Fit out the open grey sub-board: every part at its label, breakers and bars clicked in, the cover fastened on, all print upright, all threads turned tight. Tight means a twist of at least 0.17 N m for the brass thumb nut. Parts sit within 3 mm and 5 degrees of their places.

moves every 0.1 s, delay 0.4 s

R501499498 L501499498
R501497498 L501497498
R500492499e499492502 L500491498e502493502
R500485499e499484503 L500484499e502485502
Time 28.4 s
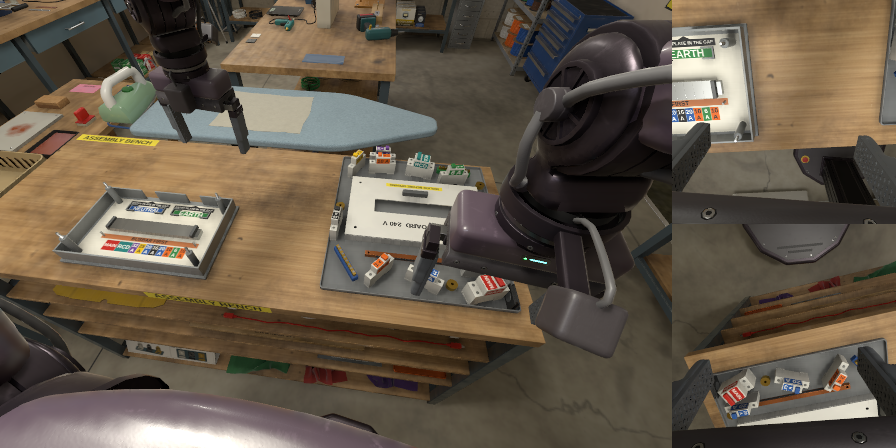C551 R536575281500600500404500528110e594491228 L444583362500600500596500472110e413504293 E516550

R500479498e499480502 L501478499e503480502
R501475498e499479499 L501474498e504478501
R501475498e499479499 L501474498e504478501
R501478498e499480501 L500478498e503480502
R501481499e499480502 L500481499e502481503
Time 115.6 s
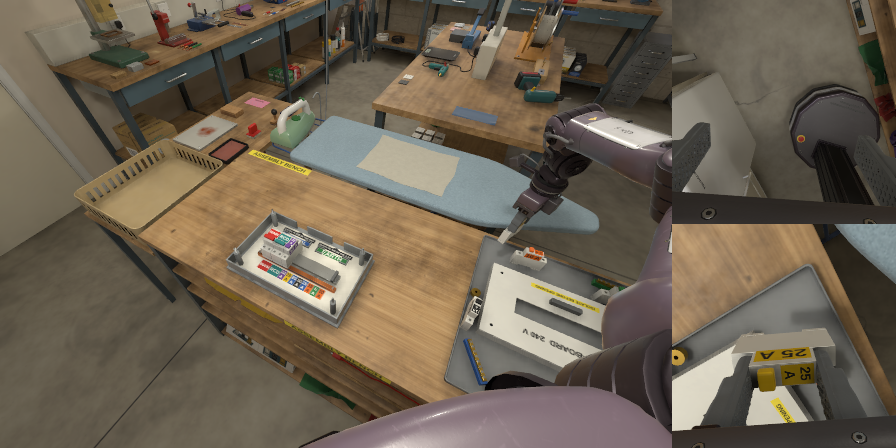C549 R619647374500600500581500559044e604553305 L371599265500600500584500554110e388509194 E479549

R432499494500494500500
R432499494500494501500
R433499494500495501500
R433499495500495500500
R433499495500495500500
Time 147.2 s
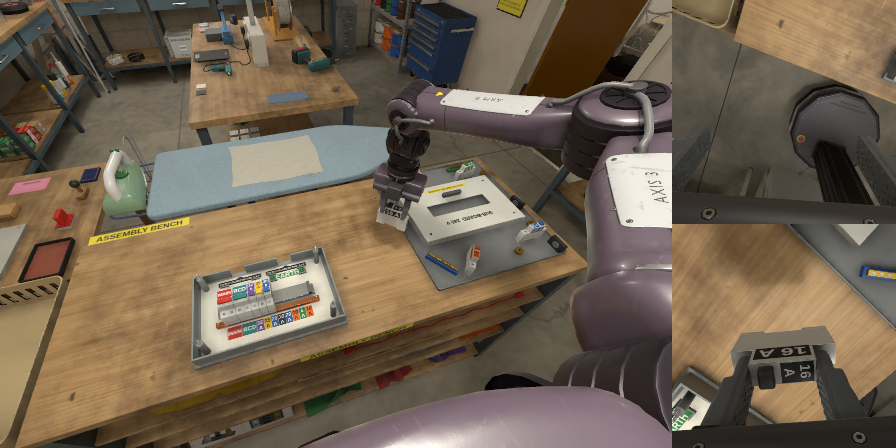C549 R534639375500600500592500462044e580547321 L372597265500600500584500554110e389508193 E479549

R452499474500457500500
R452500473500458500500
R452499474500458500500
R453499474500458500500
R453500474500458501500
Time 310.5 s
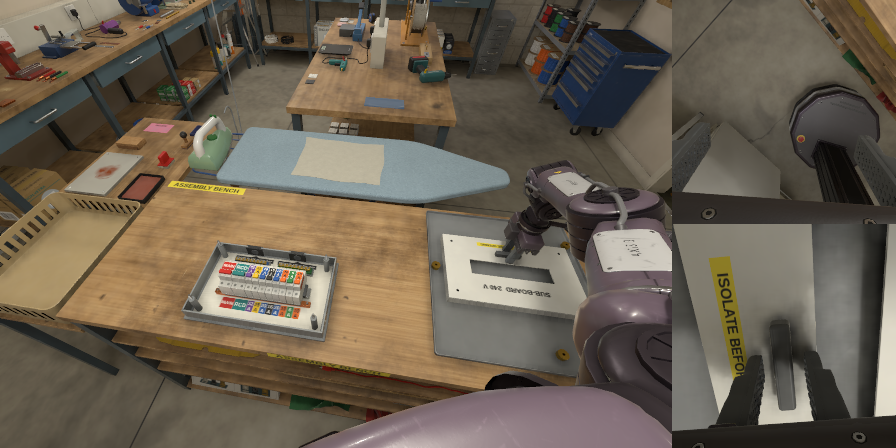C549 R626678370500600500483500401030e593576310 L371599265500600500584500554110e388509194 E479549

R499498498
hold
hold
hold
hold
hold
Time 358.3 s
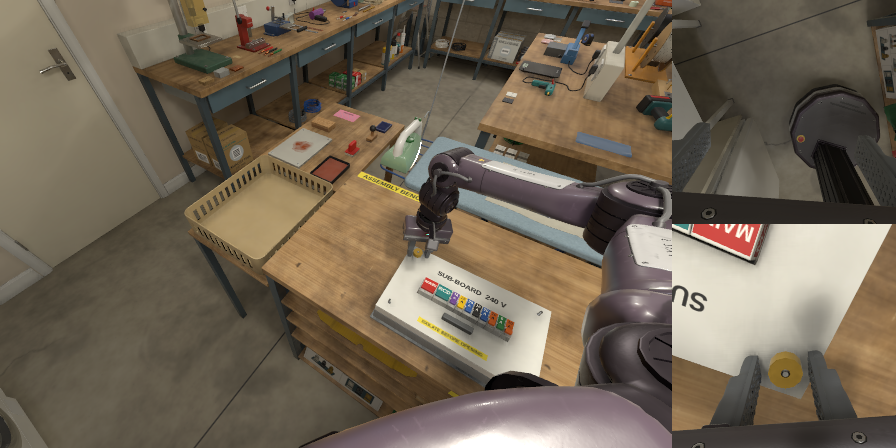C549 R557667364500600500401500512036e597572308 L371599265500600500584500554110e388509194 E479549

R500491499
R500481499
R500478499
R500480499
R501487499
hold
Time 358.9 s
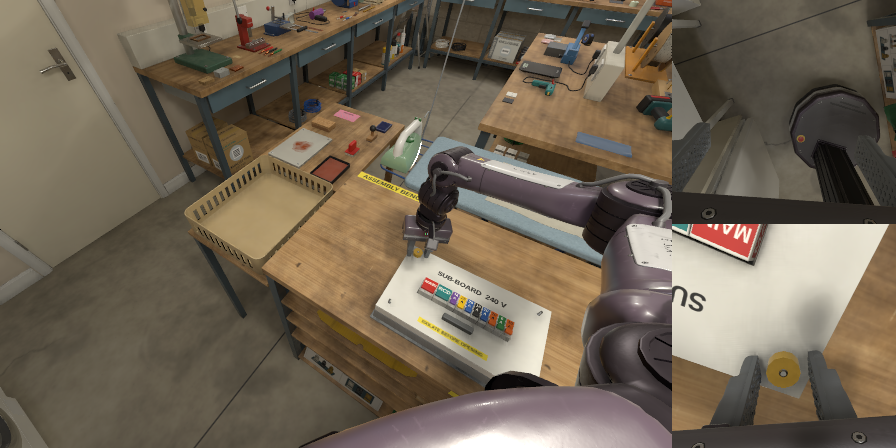C549 R556666364500600500401500512036e597571308 L371599265500600500584500554110e388509194 E479549

hold
hold
B499499500
B494496501
B488493501
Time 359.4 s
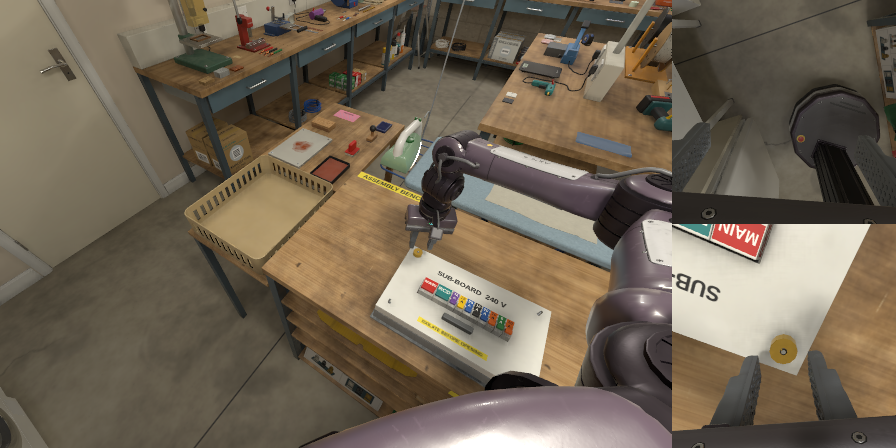C549 R556658364500600500401500512036e599569308 L371599265500600500584500554110e388509194 E479549

B482489502
B476484502
B470480503
B465477503
B461475504
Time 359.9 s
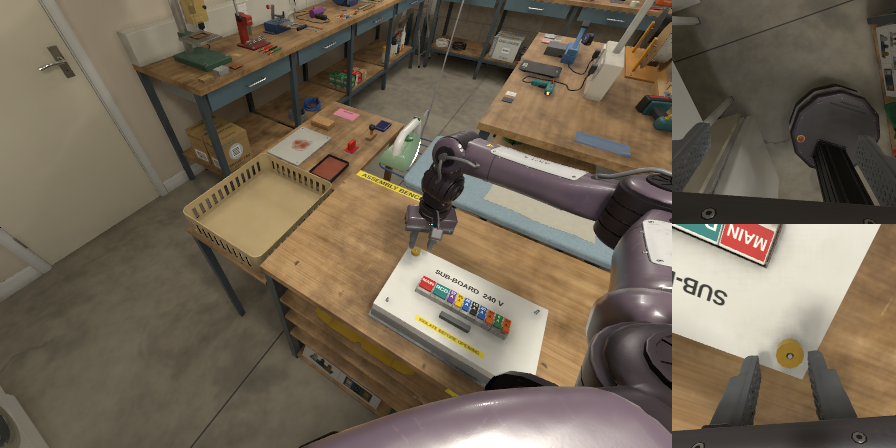C549 R557658363500600500401500512036e600569306 L372600264501600500584500554110e390509192 E479549

B457472504
B453469505
B449467505
B447466505
B444464505
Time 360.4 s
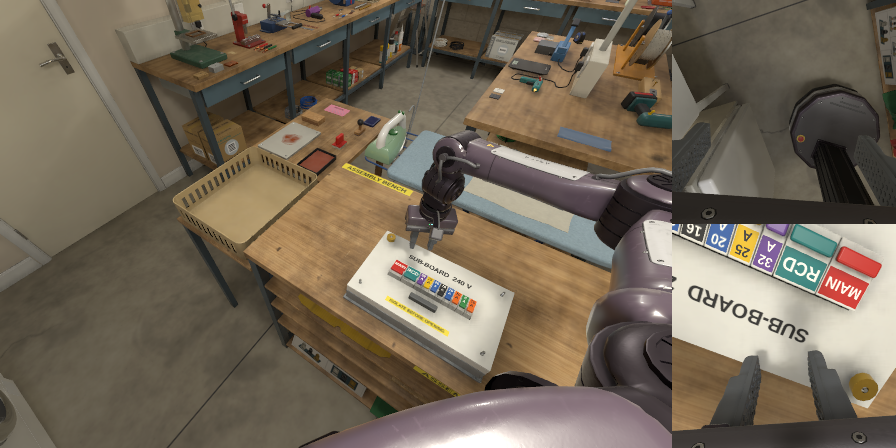C549 R557658364500600500401500512036e597569309 L372599265500600500584500554110e386509195 E479549

B442462506
B442462506
B442462505
B441462505
B442462506
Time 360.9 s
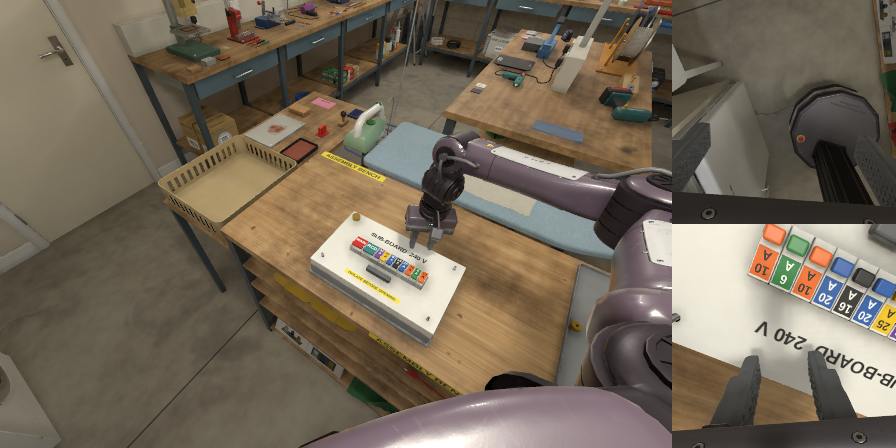C549 R557658364500600500401500512036e596569310 L372599265500600500584500554110e386509196 E479549

B444463506
B446465505
B449467505
B452469505
B456471504
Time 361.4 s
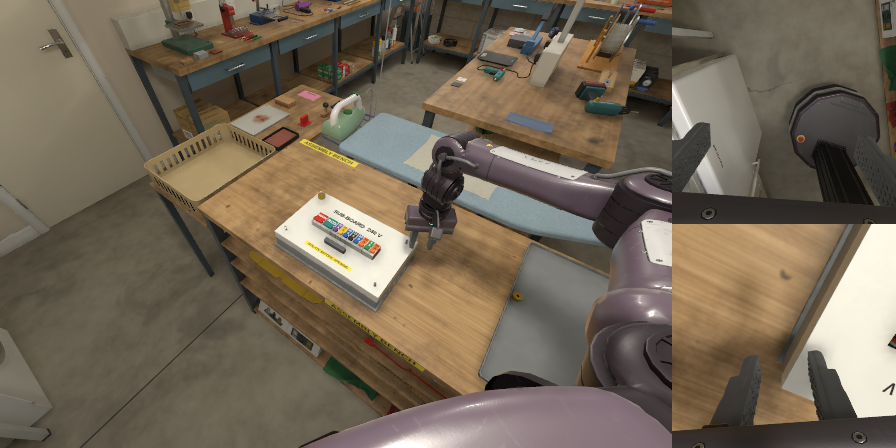C549 R556658364500600500401500512036e596569310 L371599265500600500584500554110e385509197 E479549

B460474503
B466478503
B471481503
B476484503
B481488502
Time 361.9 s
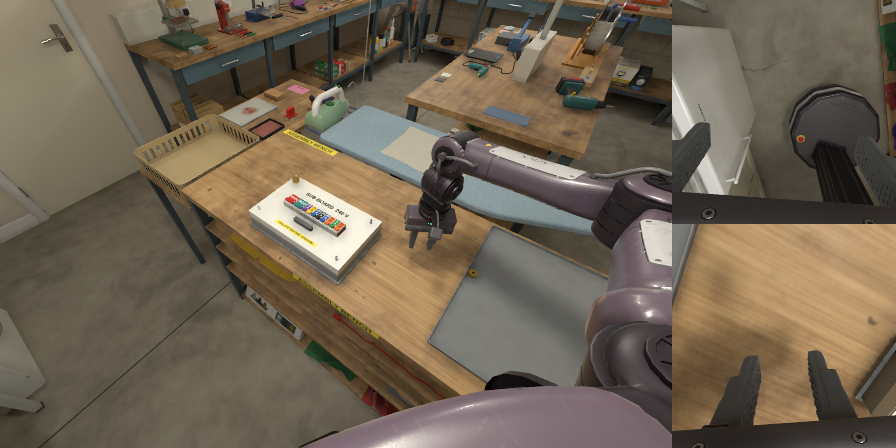C549 R556658365500600500401500512036e596569310 L371599265500600500584500554110e386509196 E479549

B487492501
B493496501
hold
hold
hold
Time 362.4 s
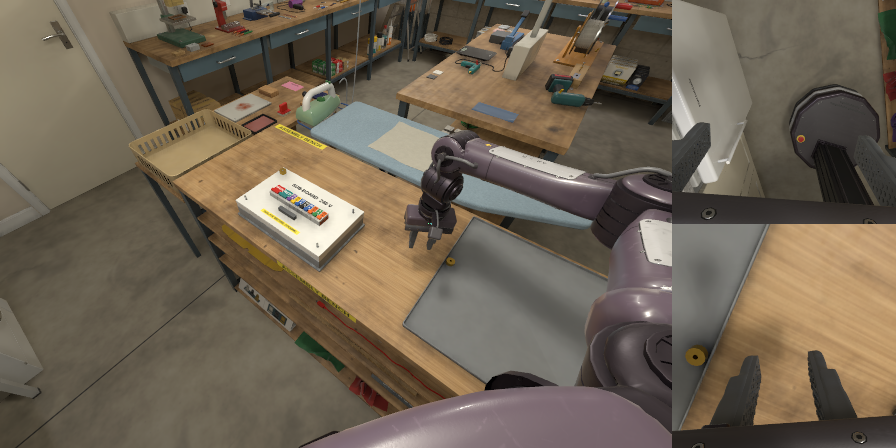C549 R556658365500600500401500512036e597569309 L371599266500600500584500554110e387509195 E479549

hold
hold
hold
hold
hold
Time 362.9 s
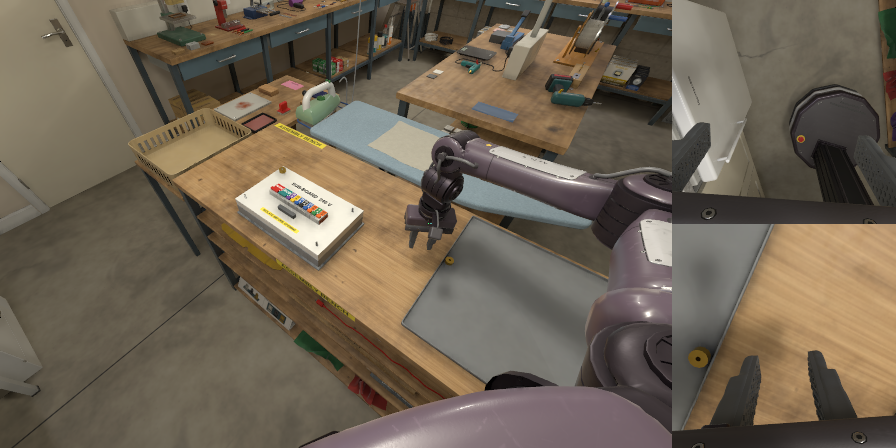C549 R556658364500600500401500512036e599569308 L372599265500600500584500554110e389509194 E479549

hold
R503493500500480500508
R507488500500460500500
R511488501500454500500
R513492502500454500500
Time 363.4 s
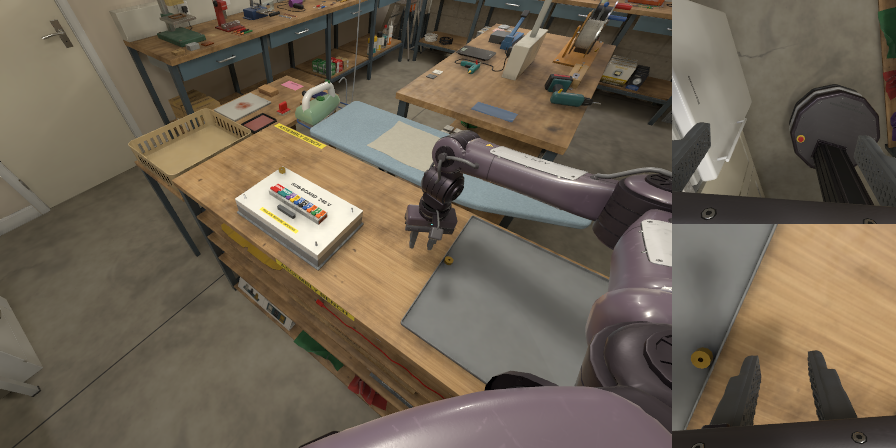C549 R556658364500600500401500512036e599569308 L371599265500600500584500554110e388509194 E479549

R514495502500453500500
R514496503500453500500
R515497503500453500500
R515498503500453500500e502493499
R515498503500453500500
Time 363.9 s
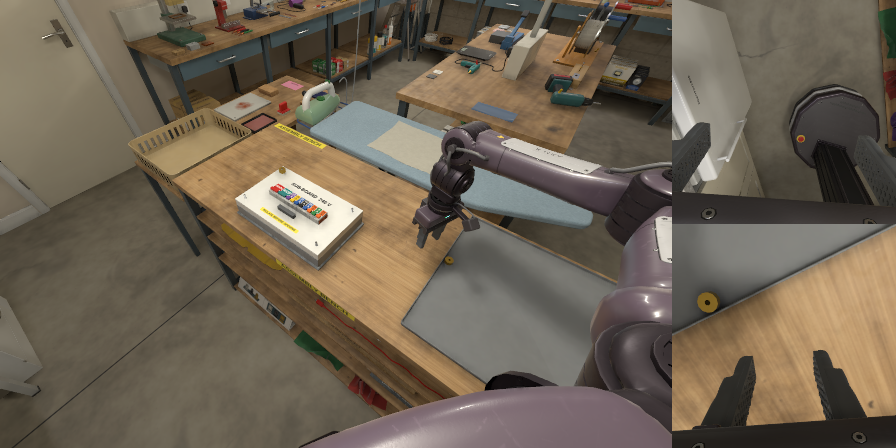C549 R561654365500600500419500442044e601566307 L371599265500600500584500554110e388509194 E479549

R515498503500453500500
R515500502500453500500
R515501503500453500500
R514502503500453500500
R514504502500453500500
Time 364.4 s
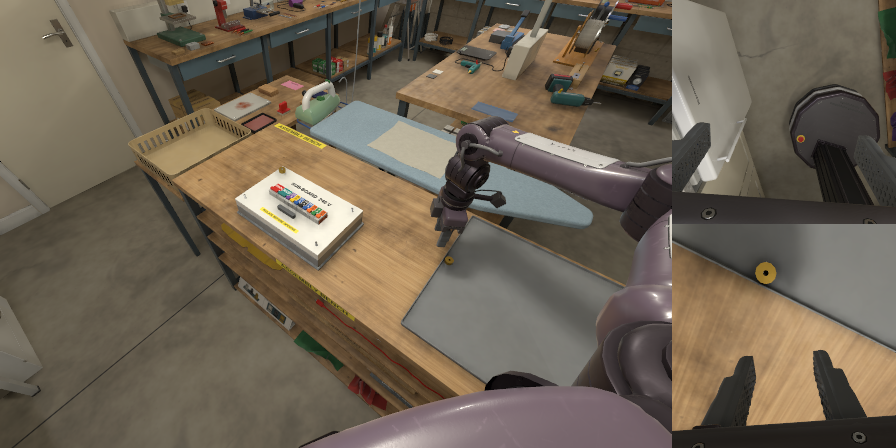C549 R569653368500600500495500400044e602563306 L371599265500600500584500554110e388509194 E479549

R513506502500453500500
R512507502500453500500e497497503
R510509502500453500500e496498504
R508511501500453500500e496500503
R507512500500453500500e496501503
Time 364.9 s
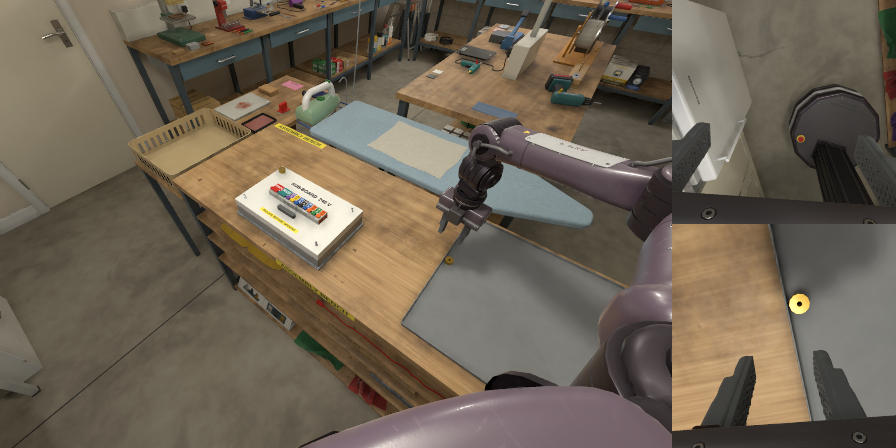C549 R577654369500600499575499434044e603562305 L371599265500600500584500554110e388509194 E479549

R505513500500453501500e495501504
R503514500500453501500
R502512499500456500500
R501507499500473500500
hold
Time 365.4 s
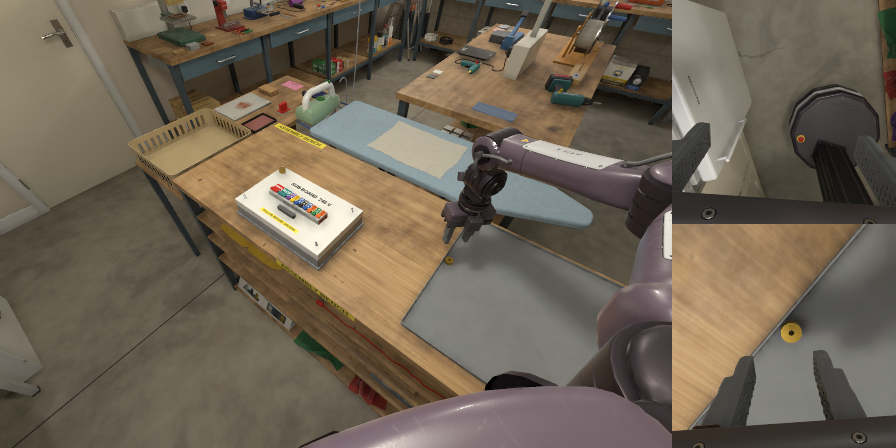C549 R582661371501600499598499518044e602562306 L371599265500600500584500554110e388509194 E479549

hold
hold
hold
R502515495501500500494
R504532493
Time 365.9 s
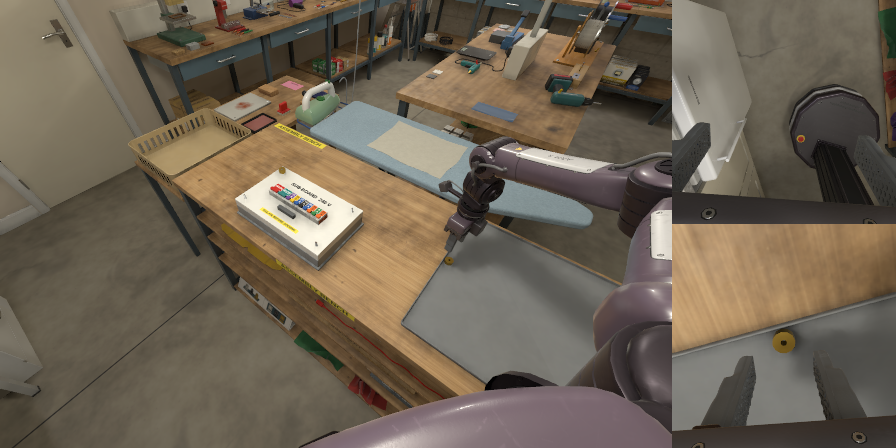C549 R583665371500600499577500564044e601562307 L371599265500600500584500554110e388509194 E479549

R504537495
R502533497
R501524498
R500515499
R499507499
hold
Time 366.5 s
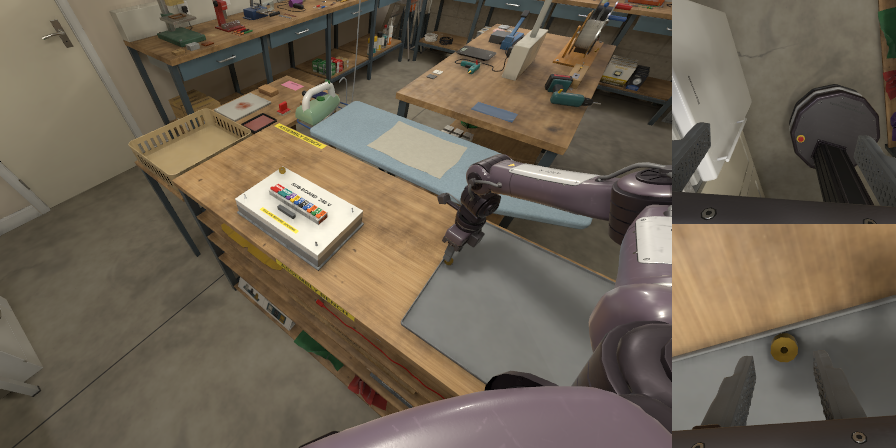C549 R584679369500600500577500564038e597569309 L371599265500600500584500554110e388509194 E479549

hold
R500499499500500500462
hold
hold
hold
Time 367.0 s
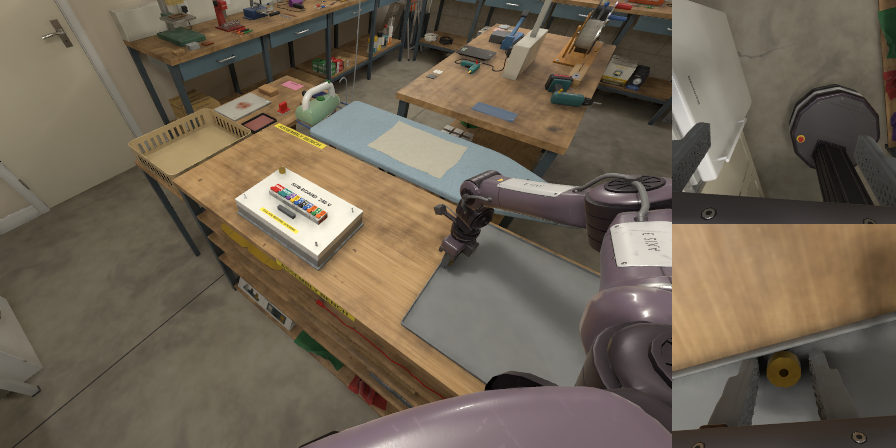C549 R584685369500600500577500564038e596571310 L371599265500600500584500554110e388509194 E479549

hold
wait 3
R500480498500498500500
R498460499500495500500
R492447499500488500500
R483443498500480500500
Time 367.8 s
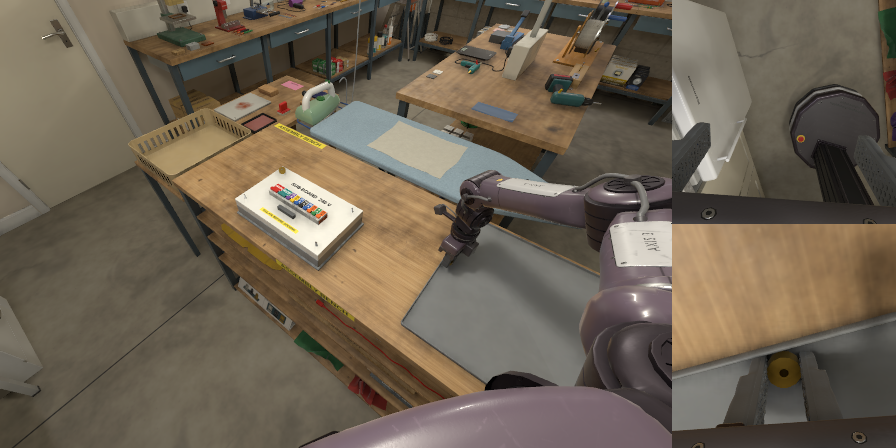C549 R584685369500600500577500564023e596571310 L371599265500600500584500554110e388509194 E479549

R468448500500477500500
R453459501499477500500e488485512
R442475501499477500500
R436489501500477500500
R435496501500477500500
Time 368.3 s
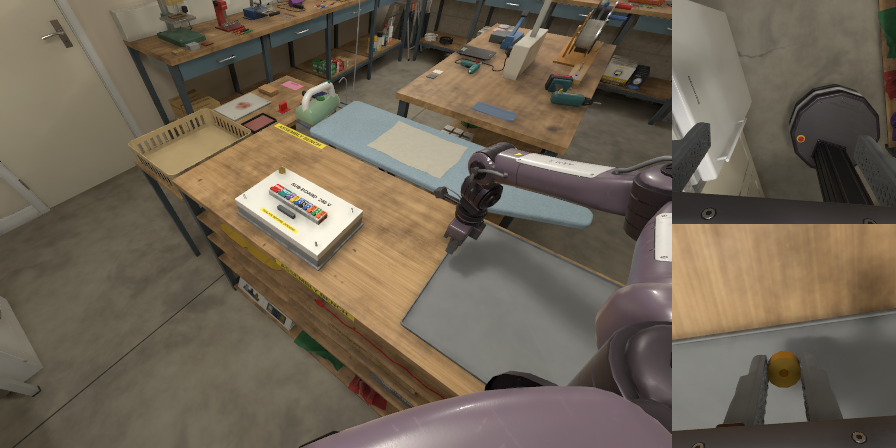C549 R580664369500600501564499577023e602561306 L371599265500600500584500554110e388509194 E479549

R435498501500477500500
R435499500500477500500
R436500500500477500500
R436500500500477501500e448495518
R436500501500477501500e442492516
